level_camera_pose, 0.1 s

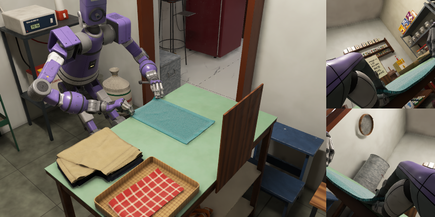R -188 947 1448, 81 58 -8, 58 -81 -7, 0, tips 17 35 123, 22 48 125, 4 44 124, -12 47 122. L -52 948 1603, 19 59 -79, -15 81 57, 0, tips 16 -34 124, 21 -48 125, 7 -46 124, -13 -47 121. Base. Camera 1766, -1 54 84, 100 2 0
R453737612581558492558419493000t500500500i500500500m500500500r500500500 L487737651519559421485581557000t500500500i500500500m500500500r500500500 B500500500

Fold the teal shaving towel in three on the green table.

R453733612576564495564424488000t503533484i496480490m502492495 L487733651515565425480576562000t503467485i497520489m498509495
